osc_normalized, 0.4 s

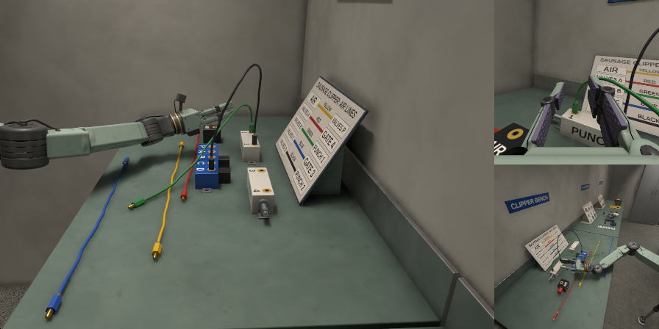R 967 154 136, 91 35 20, 34 -93 12, 38. Base. Camera 934 -1074 452, 8 92 -38, 100 -8 2

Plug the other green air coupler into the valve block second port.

[-0.242, -0.214, 0.246, -0.144, -0.269, 0.220, 0.33, 0.000, 0.000, 0.000]
